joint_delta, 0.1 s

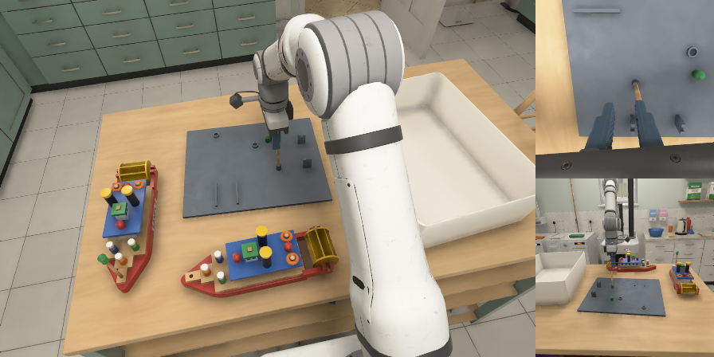R joints -5 40 88 0 52 -86, 657 52 156, 0 1 -100, 100 2 0, 23. Torso joints 568. Base. Camera 49 156 796, 60 -8 -79, -18 -98 -5

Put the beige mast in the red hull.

R511522474498501490500 B500500500
